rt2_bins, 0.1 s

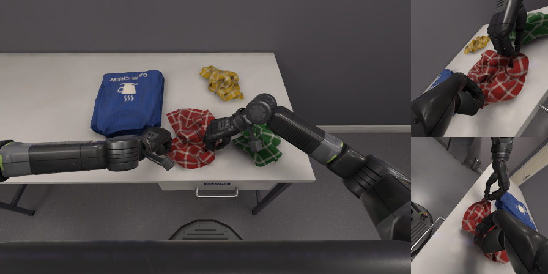R 386 -38 895, 1 3 -100, 2 100 3, 0, tips 16 43 122, 21 58 125, 4 58 125, -13 53 121, -28 55 109. L 371 136 900, 8 -3 -100, -94 34 -8, 0, tips 15 -45 122, 21 -54 125, 4 -53 124, -12 -50 121, -28 -52 109. Base. Head 0 57. Camera 62 1 1470, 54 0 -84, 0 -100 0

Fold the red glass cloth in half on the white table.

0 130 125 140 128 123 116 255 128 128 128 128 128 128 128 128 128 128 128 128 128 128 128 132 128 140 131 126 124 255 128 128 128 128 128 128 128 128 128 128 128 128 128 128 128 128 128 128 128 128
